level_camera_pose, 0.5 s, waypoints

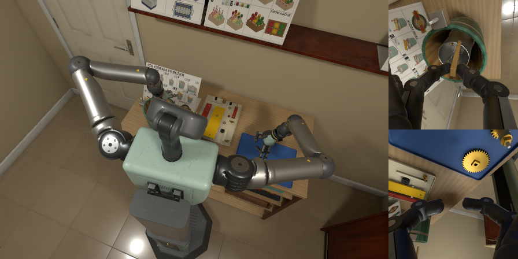R 411 1156 618, -45 89 6, 13 13 -98, 23, tips 0 -21 129, 23 102 129, 0 20 130, -23 102 129. L -155 992 787, 5 96 28, -64 24 -73, 4, tips 0 13 145, 23 -93 137, 0 -9 147, -23 -88 140. Base. Camera 1327, 2 85 53, 100 -3 0
R603789404455589506513513402023t500500500i500500500m500500500r500500500 L461748447505596528436524427004t500500500i500500500m500500500r500500500 B500500500

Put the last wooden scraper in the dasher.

R625805391482598500512502401023t500501500 L442753461501599514463514408000t500496498i500500501m500506497r500496497 B500501500
